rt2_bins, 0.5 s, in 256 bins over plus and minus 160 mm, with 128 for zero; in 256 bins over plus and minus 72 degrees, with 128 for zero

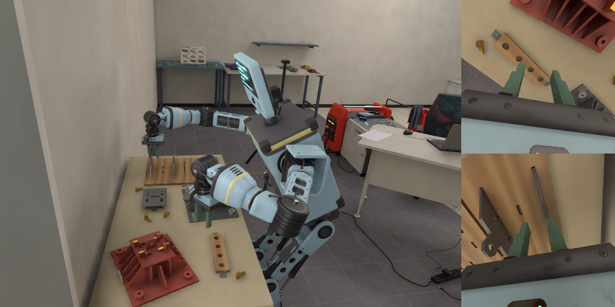R 642 -324 955, 0 1 -100, 100 -9 0, 30. L 441 355 1005, 0 0 -100, 57 -82 0, 44. Base. Camera 539 1297 1677, -17 -90 -40, -98 17 5

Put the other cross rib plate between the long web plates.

0 138 114 127 128 128 135 186 128 128 128 128 128 128 153 128 128 128
